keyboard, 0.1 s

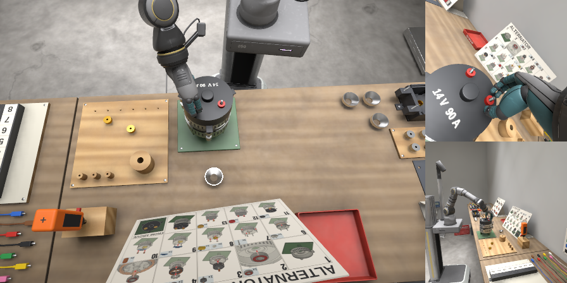R -45 493 284, 4 100 2, 31 1 -95, 28, tips 13 19 104, 20 59 105, 5 59 105. Base. Camera 674, 1 94 35, 100 -1 0

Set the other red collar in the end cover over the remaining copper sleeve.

> r6
